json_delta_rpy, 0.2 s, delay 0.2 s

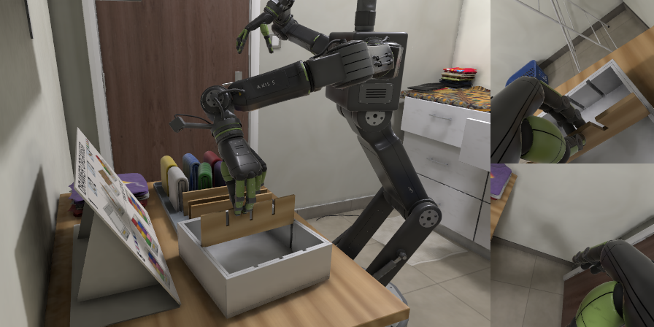R 364 -187 425, 0 0 -100, 100 0 0, 96, tips 15 -12 123, 21 106 124, 4 106 125, -13 107 122, -28 104 102. L 468 597 150, -4 1 -100, 44 -90 -3, 1, tips 16 -38 124, 24 -55 126, 7 -55 126, -10 -43 56, -22 -42 51. Base. Camera 507 1311 488, -7 -94 -32, -100 7 0

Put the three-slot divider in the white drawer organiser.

{"left": {"position": {"x": 0.3, "y": 0.5, "z": -5.1}, "grip": 0.00}}
